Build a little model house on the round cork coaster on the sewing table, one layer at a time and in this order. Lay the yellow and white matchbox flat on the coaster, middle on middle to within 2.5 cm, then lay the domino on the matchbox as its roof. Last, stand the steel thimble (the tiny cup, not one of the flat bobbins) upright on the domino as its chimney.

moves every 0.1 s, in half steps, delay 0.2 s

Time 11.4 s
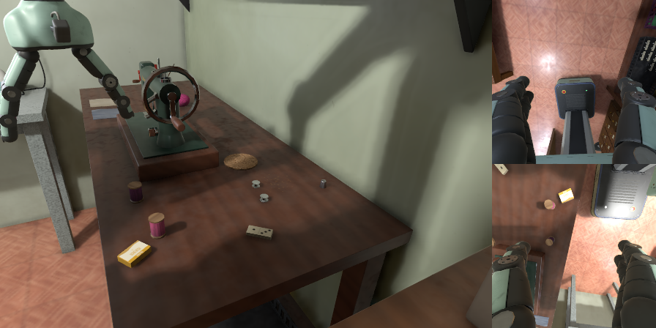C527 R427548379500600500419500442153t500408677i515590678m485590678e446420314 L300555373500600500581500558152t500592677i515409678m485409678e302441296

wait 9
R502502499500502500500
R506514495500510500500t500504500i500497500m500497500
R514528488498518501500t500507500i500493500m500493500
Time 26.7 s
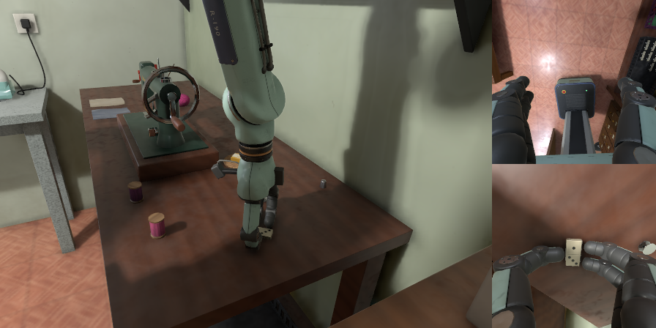C527 R510607378508600501527497596029t500473659i515525660m485524660e475456356 L300555373500600500581500558152t500592677i515409678m485409678e302441296

Rt500504500i500495500m500495500
Rt500499500i500499500m500499500
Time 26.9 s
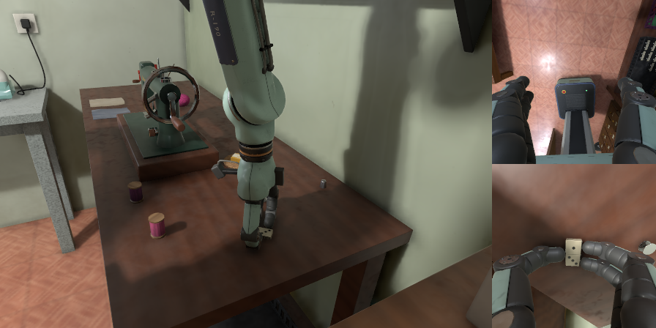C527 R510607378508600501527497596025t500474659i515522660m485521660e476456356 L300555373500600500581500558152t500592677i515409678m485409678e302441296

Rt500501498i500499499m500499499
Rt500503497i500498498m500498498
Rt500503498
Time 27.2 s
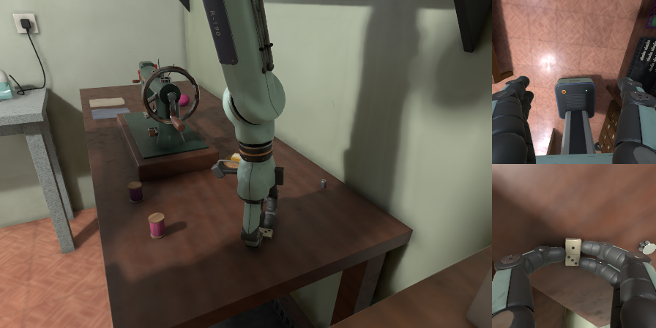C527 R510607378508600501527497596022t500475660i515520661m485519661e475456356 L300555373500600500581500558152t500592677i515409678m485409678e302441296

Rt500504499i500497499m500497499
hold
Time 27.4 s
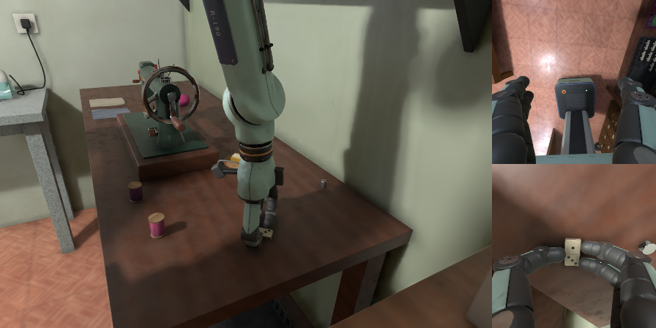C527 R510607378508600501527497596022t500475658i515520660m485519660e476456356 L300555373500600500581500558152t500592677i515409678m485409678e302441296

hold
hold
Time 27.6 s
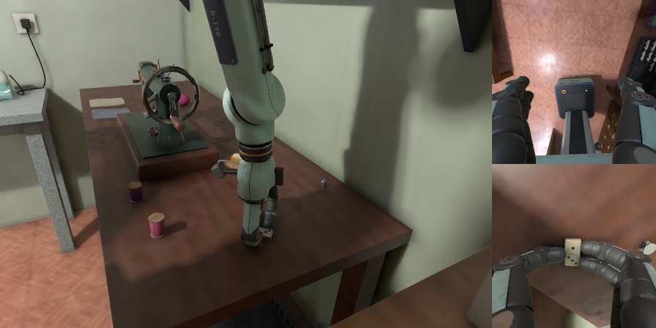C527 R510607378508600501527497596021t500476658i515519660m485519660e476456356 L300555373500600500581500558152t500592677i515409678m485409678e302441296

hold
hold
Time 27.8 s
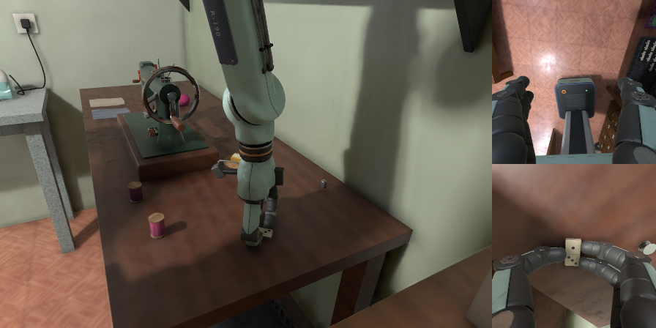C527 R510607378508600501527497596021t500476659i515519660m485519660e476456356 L300555373500600500581500558152t500592677i515409678m485409678e302441296

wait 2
R500492500
R500480500
R501460504
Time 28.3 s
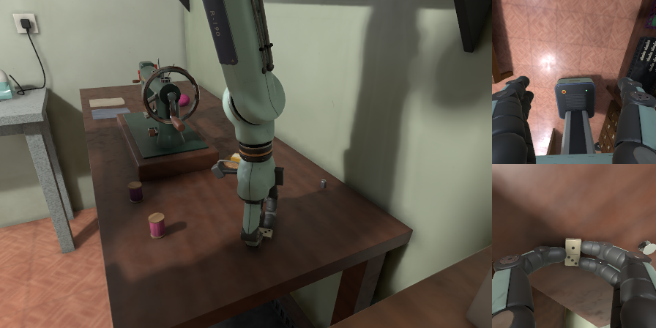C527 R510607378508600501527497596021t500476659i515519660m485519660e476456356 L300555373500600500581500558152t500592677i515409678m485409678e302441296

R503440516
R508432540
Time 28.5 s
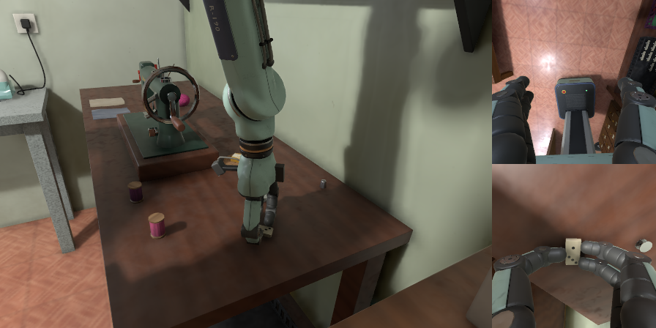C527 R510604378508600501527497596020t500476658i515520660m485518660e475455356 L300555373500600500581500558152t500592677i515409678m485409678e302441296

R517440570500502500500
R521456594
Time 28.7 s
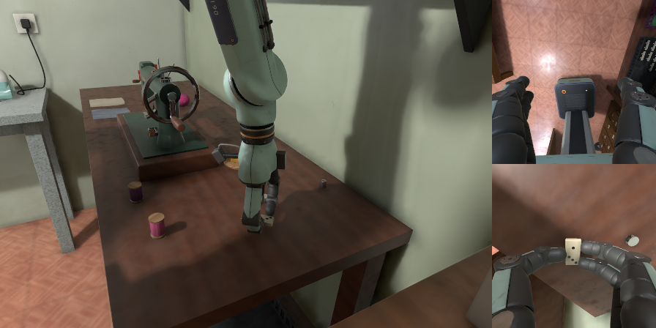C527 R511597380509600501527496596020t500476658i515520660m485518660e472451354 L300555373500600500581500558152t500592677i515409678m485409678e302441296

R525472607500502500500
R524480610500502500500
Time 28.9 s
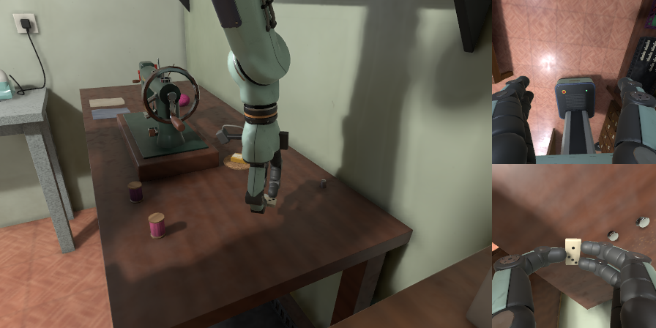C527 R512591388508600501527496596020t500476658i515520660m485518660e469449354 L300555373500600500581500558152t500592677i515409678m485409678e302441296

R519486610500504500500
R509490610
